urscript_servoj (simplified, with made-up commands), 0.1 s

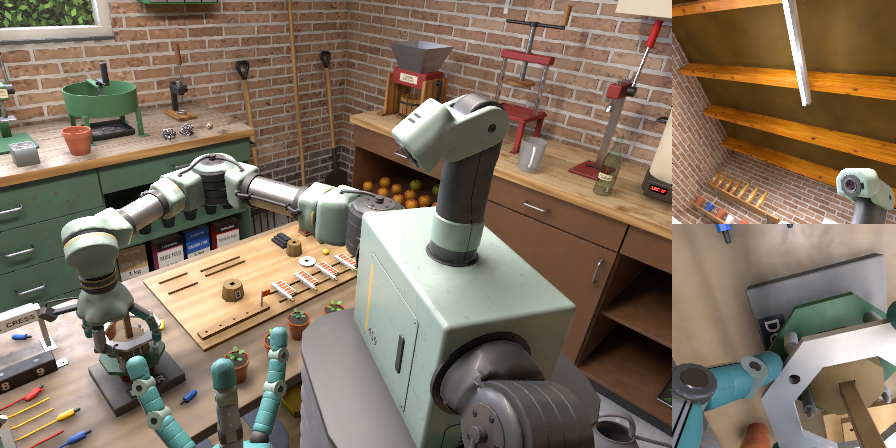R joints 92 50 -97 94 -122 103 -60, 520 -310 143, -1 -2 -100, -30 -96 2, 91, tips 0 -10 146, 66 37 146, -65 37 146. L joints 15 22 -10 135 -30 34 -89, 339 115 475, 5 -56 82, -6 82 57, 142, tips 0 82 147, 71 -41 147, -71 -41 147. Torso joints 400. Base. Camera 340 469 813, -27 -84 -48, -96 28 5
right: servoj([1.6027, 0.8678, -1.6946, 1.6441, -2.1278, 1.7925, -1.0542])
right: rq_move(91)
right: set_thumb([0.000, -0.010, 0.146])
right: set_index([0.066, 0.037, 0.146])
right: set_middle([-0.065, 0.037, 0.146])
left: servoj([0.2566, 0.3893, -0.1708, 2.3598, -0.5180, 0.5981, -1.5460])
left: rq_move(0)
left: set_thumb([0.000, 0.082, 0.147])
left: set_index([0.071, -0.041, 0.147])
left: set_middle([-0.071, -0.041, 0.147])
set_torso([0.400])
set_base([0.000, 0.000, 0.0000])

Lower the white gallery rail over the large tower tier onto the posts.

right: servoj([1.5707, 0.8700, -1.6927, 1.6424, -2.1370, 1.7589, -1.0398])
right: rq_move(118)
right: set_thumb([0.000, -0.008, 0.145])
right: set_index([0.058, 0.035, 0.148])
right: set_middle([-0.057, 0.034, 0.148])
left: servoj([0.2571, 0.3887, -0.1708, 2.3586, -0.5184, 0.6001, -1.5472])
set_base([0.000, 0.000, -0.0001])
